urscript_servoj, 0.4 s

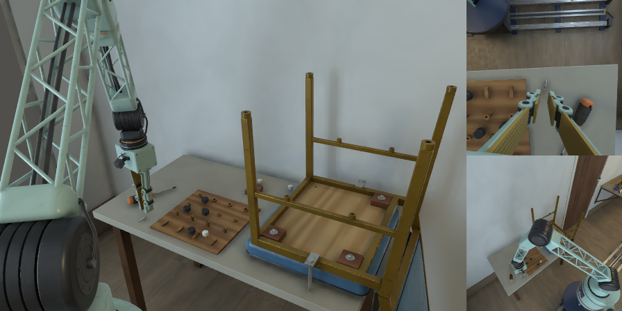R joints 10 50 110 0 20 -132, 755 -125 57, 1 0 -100, 84 54 0, 20. Torso joints 46. Base. Camera -447 -189 803, 87 -20 -44, -25 -97 -6
servoj([0.1703, 0.8686, 1.9121, -0.0054, 0.3545, -2.3013])
rq_move(226)
set_torso([0.046])
set_base([0.000, 0.000, 0.0000])

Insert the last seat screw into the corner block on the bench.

servoj([0.1759, 0.8924, 1.9055, 0.0024, 0.3411, -2.2767])
set_base([0.000, 0.000, 0.0001])
